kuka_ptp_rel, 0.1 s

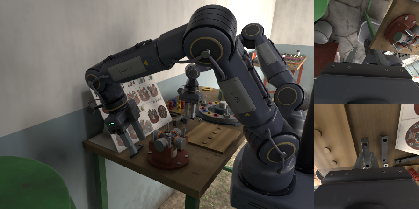R joints 14 41 26 95 -45 58 -53, 497 -188 915, 0 0 -100, 100 -4 0, 20. L joints 39 24 27 87 -19 88 7, 391 352 1025, -31 -25 -92, 26 -95 17, 54. Torso joints 534. Base. Camera -25 840 1375, 54 -77 -34, -82 -58 1

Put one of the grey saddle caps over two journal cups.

R: PTP_REL {A1 -3.28, A2 -1.06, A3 -0.21, A4 -0.41, A5 1.87, A6 1.83, A7 6.44}
R: GRIP(0.2)
L: PTP_REL {A1 -0.01, A2 0.05, A3 -0.01, A4 -0.01, A5 -0.02, A6 -0.03, A7 0.01}
